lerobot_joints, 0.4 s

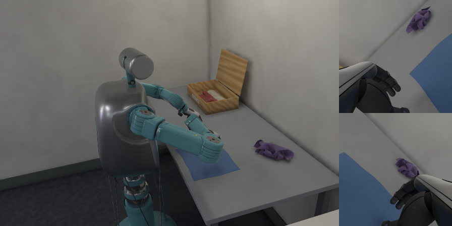R joints 77 42 -92 130 33 -88 90, 424 -129 108, -2 0 -100, 100 0 -2, 36, tips 15 22 124, 21 72 126, 4 73 125. L joints 62 42 -76 131 28 -94 80, 423 131 108, -2 0 -100, -100 0 2, 35, tips 15 -22 124, 21 -72 126, 4 -72 125. Torso joints 311. Base. Camera -72 -1292 963, 21 87 -44, 96 -28 -8
{"right_j1.pos": 77.1, "right_j2.pos": 41.8, "right_j3.pos": -92.0, "right_j4.pos": 130.4, "right_j5.pos": 32.7, "right_j6.pos": -88.1, "right_j7.pos": 90.4, "right_grip.pos": 37, "right_thumb_x.pos": 14.8, "right_thumb_y.pos": 21.6, "right_thumb_z.pos": 124.4, "right_index_x.pos": 21.2, "right_index_y.pos": 72.4, "right_index_z.pos": 125.5, "right_middle_x.pos": 4.0, "right_middle_y.pos": 72.6, "right_middle_z.pos": 125.3, "left_j1.pos": 61.5, "left_j2.pos": 41.6, "left_j3.pos": -75.7, "left_j4.pos": 131.1, "left_j5.pos": 27.5, "left_j6.pos": -93.8, "left_j7.pos": 80.1, "left_grip.pos": 37, "left_thumb_x.pos": 15.0, "left_thumb_y.pos": -21.7, "left_thumb_z.pos": 124.5, "left_index_x.pos": 20.9, "left_index_y.pos": -71.9, "left_index_z.pos": 125.5, "left_middle_x.pos": 4.3, "left_middle_y.pos": -72.3, "left_middle_z.pos": 125.4, "t1.pos": 310.7, "forward.pos": 0.0, "left.pos": 0.0, "turn_left.pos": 0.0}

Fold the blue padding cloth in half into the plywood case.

{"right_j1.pos": 77.1, "right_j2.pos": 41.4, "right_j3.pos": -92.0, "right_j4.pos": 130.4, "right_j5.pos": 32.8, "right_j6.pos": -88.4, "right_j7.pos": 90.5, "right_grip.pos": 37, "right_thumb_x.pos": 14.9, "right_thumb_y.pos": 21.4, "right_thumb_z.pos": 124.4, "right_index_x.pos": 21.2, "right_index_y.pos": 72.7, "right_index_z.pos": 125.5, "right_middle_x.pos": 4.0, "right_middle_y.pos": 72.6, "right_middle_z.pos": 125.2, "left_j1.pos": 61.4, "left_j2.pos": 42.1, "left_j3.pos": -75.6, "left_j4.pos": 131.3, "left_j5.pos": 27.5, "left_j6.pos": -93.5, "left_j7.pos": 80.0, "left_grip.pos": 37, "left_thumb_x.pos": 15.2, "left_thumb_y.pos": -21.8, "left_thumb_z.pos": 124.4, "left_index_x.pos": 20.9, "left_index_y.pos": -71.8, "left_index_z.pos": 125.5, "left_middle_x.pos": 4.3, "left_middle_y.pos": -72.4, "left_middle_z.pos": 125.4, "t1.pos": 310.6, "forward.pos": -0.9, "left.pos": -50.9, "turn_left.pos": -0.1}
